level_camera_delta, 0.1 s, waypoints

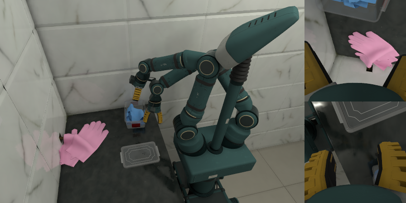R 11 845 824, -9 94 -32, -100 -9 0, 56. L -93 738 945, -37 93 8, 9 12 -99, 87. Camera 1003, 1 65 76, 100 -1 0

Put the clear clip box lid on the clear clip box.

R450540420492468491499 L500499500
